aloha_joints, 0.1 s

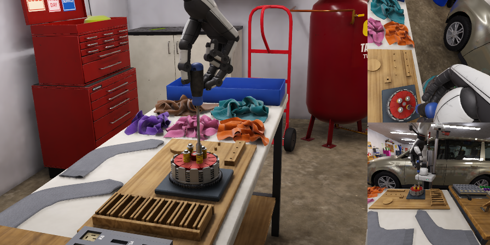R joints -20 21 69 -58 128 87, 604 155 303, 13 31 -94, -39 -86 -34, 36, tips 21 38 176, 34 95 178, 8 95 178, -14 58 89, -30 56 79. Torso joints 453. Base. Camera 11 933 506, 61 -74 -30, -78 -63 -4
[-0.348, 0.375, 1.202, -1.008, 2.229, 1.521, 0.26, 0.021, 0.038, 0.176, 0.034, 0.095, 0.178, 0.008, 0.095, 0.178, -0.014, 0.058, 0.089, -0.030, 0.056, 0.079, 0.453, 0.000, 0.000, 0.000]

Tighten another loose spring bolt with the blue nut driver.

[-0.356, 0.311, 1.289, -0.964, 2.019, 1.225, 0.26, 0.022, 0.038, 0.176, 0.034, 0.095, 0.178, 0.009, 0.095, 0.178, -0.014, 0.057, 0.092, -0.030, 0.056, 0.081, 0.453, 0.000, 0.000, 0.000]
